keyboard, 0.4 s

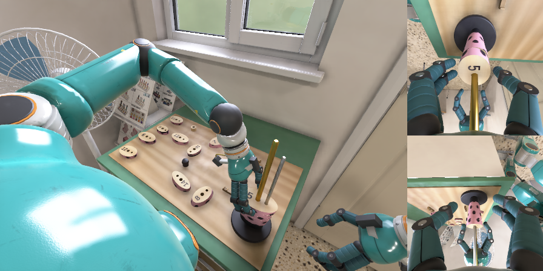R 261 442 176, -46 83 31, -56 0 -83, 64, tips 0 -41 145, 12 40 147, -12 40 147. L 130 434 276, 36 90 -24, 58 -2 81, 67, tips 0 42 145, 12 -43 147, -12 -41 147. Base. Camera 564, -1 63 78, 100 1 0

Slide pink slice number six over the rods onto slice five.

L> a50 r1 w39 i1 j1 thumb 0 1 0
